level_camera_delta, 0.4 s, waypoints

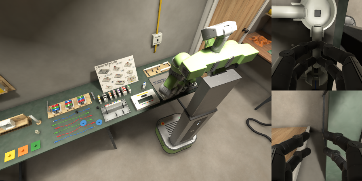R 754 1180 1302, 0 100 0, -91 0 -41, 25, tips 18 -21 147, 18 20 147, -18 20 147, -18 -21 147. L 562 1258 1002, 0 100 0, 41 0 -91, 0, tips 19 7 147, 18 -6 147, -18 -8 146, -18 8 146. Base. Camera 2161, -1 80 60, 100 1 0

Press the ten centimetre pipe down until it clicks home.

R500500500500500500501t500500500i500499500m500500500r500501500 L500513500500499500500t500495498i500508497m500507498r500493498 B500500500
